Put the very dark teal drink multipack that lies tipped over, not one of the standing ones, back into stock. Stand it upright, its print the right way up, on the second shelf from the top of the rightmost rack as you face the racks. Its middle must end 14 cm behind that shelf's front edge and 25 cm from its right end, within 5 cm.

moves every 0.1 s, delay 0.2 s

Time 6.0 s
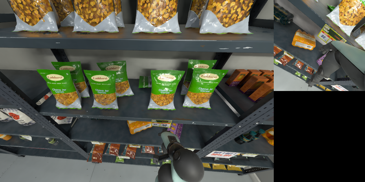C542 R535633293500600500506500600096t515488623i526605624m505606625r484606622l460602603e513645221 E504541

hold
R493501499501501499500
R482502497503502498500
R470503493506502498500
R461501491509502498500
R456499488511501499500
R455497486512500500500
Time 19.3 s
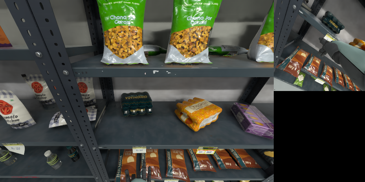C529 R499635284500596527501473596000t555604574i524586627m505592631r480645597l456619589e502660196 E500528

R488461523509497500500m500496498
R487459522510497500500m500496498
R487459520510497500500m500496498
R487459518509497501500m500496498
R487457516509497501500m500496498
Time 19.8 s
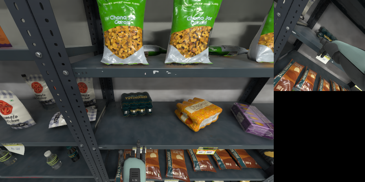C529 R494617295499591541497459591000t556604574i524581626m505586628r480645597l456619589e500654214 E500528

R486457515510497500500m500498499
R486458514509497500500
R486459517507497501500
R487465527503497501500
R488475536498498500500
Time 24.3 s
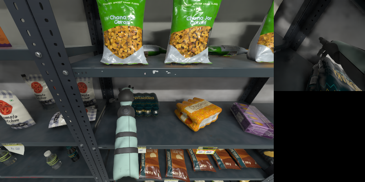C529 R478588390496589546491454588000t556604574i524580625m505571624r480645597l456620588e493590268 E500528

R538494508501505500500
R538499509501505500500
R539502509501505500500
R540500509502505500500
R540501509501506500500
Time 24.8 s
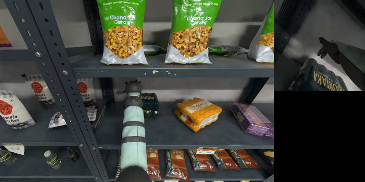C529 R493580394498589547498453588000t556604574i524580625m505580625r480645597l456621588e500580270 E500528

R536502509501505500500
R521500506501503499500
R507500502
R499500500
hold
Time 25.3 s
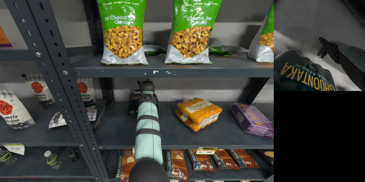C529 R512580398503588548505452587000t556604574i524580625m505580625r480645597l456621588e508573270 E500528

R500501500
R496508503501499500500
R492516505
R494526504
R497531502
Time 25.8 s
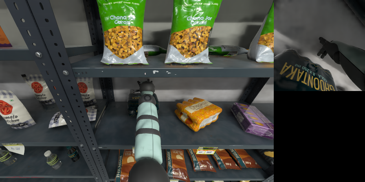C529 R511582399503587549505451587000t556604574i524580625m505580625r480645597l456621588e507573270 E500528

R499530497
R499523492499500500500
R500514484498500500500
R500511476496500501500i499492500m500496499
R500510470495500501500i499486500m500489498
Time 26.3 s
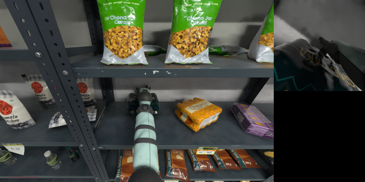C529 R509595399503587549505451587000t556604574i524583625m505582625r480645597l456621588e506584269 E500528

R501510468495500500500m500486498
R501510468495500500500
R501510469495500500500m500486498
R501511471
R500511473496500500500
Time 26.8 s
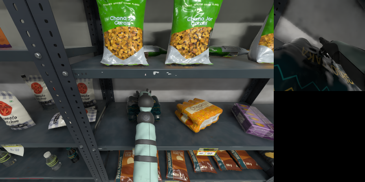C528 R509595387502589545505455589000t556604574i524590625m505588626r480645597l456621588e507600264 E500528

R500511475495500500500
R500512476495500500500
R501512478495500500500
R501512481
R501512486
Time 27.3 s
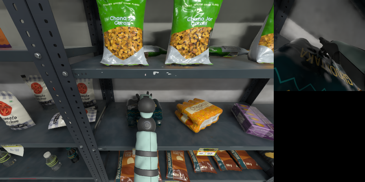C528 R509595376502591542505458590000t556604574i524590625m505588626r480645597l456621588e507608261 E500528

hold
Ri499490500
Ri499494499m500495499
hold
R500502495499501500500i500498500
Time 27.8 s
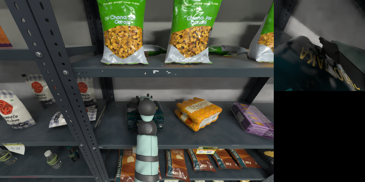C529 R509598372502592539505461592000t556604574i523578625m505577624r480645597l456621588e507610260 E500528

R500501490
R500501483498500500500
R500502474i500496500
R501503471
R500507472
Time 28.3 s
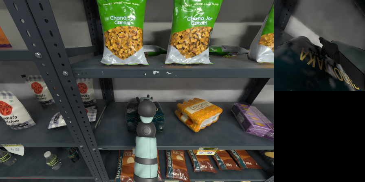C528 R509598369502593538506462592000t556604574i523578625m505578625r480645597l456621588e507612259 E500528

R500505474i499493500
R501505476
R501506477m500491498
R501508479499500500500
R501509482
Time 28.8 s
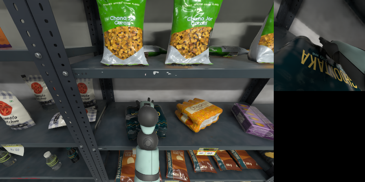C528 R509597358503592538506462592000t556604574i524581625m505582625r480645597l456621588e507619254 E500528

hold
hold
hold
hold
R502501491500501500500
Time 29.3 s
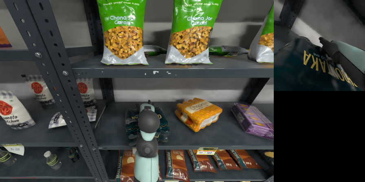C529 R510598353502593537506463593000t556604574i523578625m505579625r480645597l456621588e506622253 E500528

R504501484
R507502477500502500500
R508502472
R508504473
R505502478500501500500
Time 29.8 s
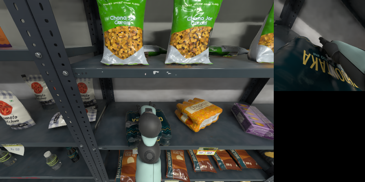C529 R511597348503593538507462592000t556604574i523579625m505580625r480645597l456621588e508625251 E500528

R504504480i499493499
R505505480499501500500
R505506480499502500500i499492500
R504506481
R504506483
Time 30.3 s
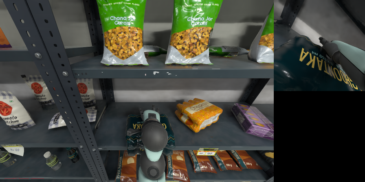C528 R514597338504593538509462592000t556604574i524580624m505581625r480645597l456621588e509629247 E500528

R503506485
R502507488
R501506492
R501495498
R500481503500500500500
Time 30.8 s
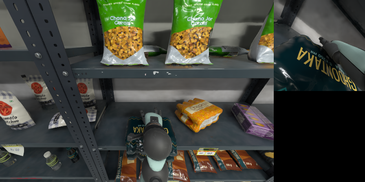C528 R515596333504592538510462592000t556604574i524581625m505581625r480645597l456621588e509630246 E500528

R499468505505500500500i500496499
R496463504509499499500i500499500
R484471494512497499500
R472482483515495499500
R463491477516494499500
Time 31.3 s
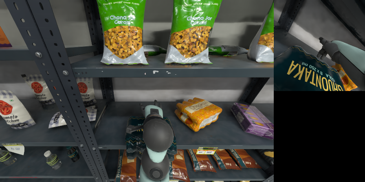C529 R514585336504590543509456590000t556604574i523573624m505573623r480645597l456621588e509624252 E500528

R462496476516494499500
R473502475517495499500
R485507472517497500500
R494511470517498500500
R497513471518499500500
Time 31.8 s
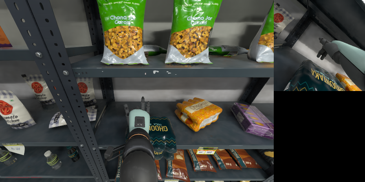C529 R497579325500573569500431573000t556604574i523573625m505572623r480645597l456621588e502637240 E500528

R499514472518500500500
R500513473516500501500
R501508484509500501500
R501503496503500500500
hold
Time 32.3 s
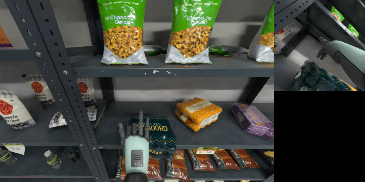C529 R496584309499546589499411546000t556604574i523573625m505572623r480645597l456621588e501656209 E500528

hold
hold
R500500500
B497497500
B487490500
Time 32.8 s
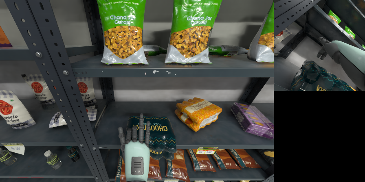C529 R496585308499544590499410544000t556604574i523573625m505572623r480645597l456621588e501657206 E500528

B475480500
B465473500
B460470500
B462471500
B470476500
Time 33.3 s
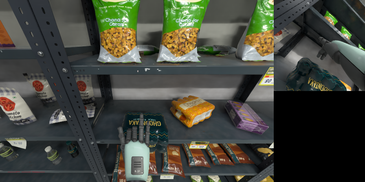C529 R496585308499544590499410544000t556604574i523573625m505572623r480645597l456621588e501657206 E500528

B481485500
hold
hold
hold
hold
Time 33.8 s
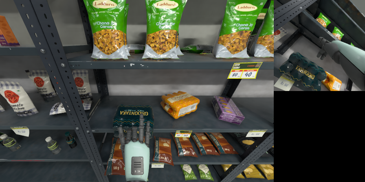C529 R496585308499544590499410544000t556604574i523573625m505572623r480645597l456621588e501657207 E500528

hold
hold
hold
hold
Rl500502498
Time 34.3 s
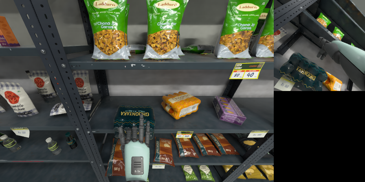C529 R496585308499544590499410544000t556604574i523573625m505572623r480645597l456621588e501657206 E500528

Rt506496502i500502500
Rt520479513i501512502m500507502r501488511l500498502
Rt520450531i502520502m500519503r506444523l505476516
Rt497423545i503527500m500528502r509405499l514435512
Rt453409539m500527500r507411459l516421479
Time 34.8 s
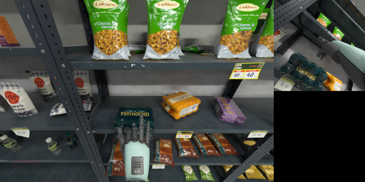C529 R496585308499544590499410544000t562599577i523576625m505573624r480643599l456621587e501657206 E500528

Rt440428521i501512498l511442461
Rt455459504l504478464
Rt480482497i500503499
Rt493493498r500500495l500499494
Rr500501496l500500496
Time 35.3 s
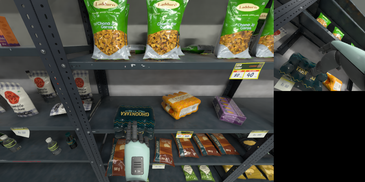C529 R496585308499544590499410544095t522495625i526604625m505606625r489540571l473537567e501657206 E500528

R500502501502500500500
R500507502505500500500
R500513503509500500500
R500518505513500500500
R501521506515500500500
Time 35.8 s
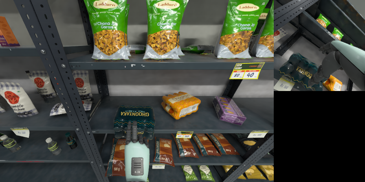C529 R496586309499541591499409541096t515488623i526606624m505606625r489540566l473537560e501658203 E500528

R501522506515500500500
R501522507515500500500
R500521510515500500500
R500517512513500501500
R500509515508500501500
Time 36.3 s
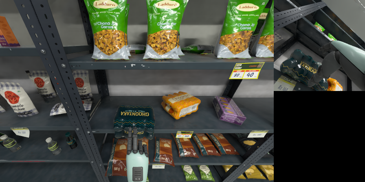C529 R496596312499515599499401515096t515488623i526606624m505606625r489540566l473537560e502661189 E500528

R500504517504500500500
R500501516502500500500
R500500513501500500500
R500500512
R500501513
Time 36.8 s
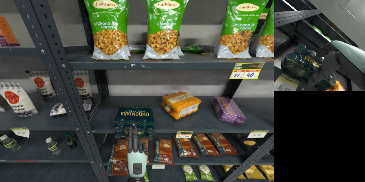C529 R496601320499501600500400501096t515488623i526606624m505606625r489540566l473537560e502660193 E500528

R500500513
R500499512
R500500509
R500500506
R500501503i500499500
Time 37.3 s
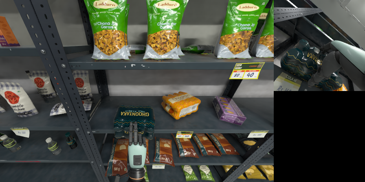C529 R496601327498500600500400500096t515488623i526606624m505606625r489540566l473537560e502659200 E500528

Ri500498501
hold
Ri500498501
Rt500505501i499495502m500499500
Rt500509501i500498501m500495500
hold
Rt499507500m500495500
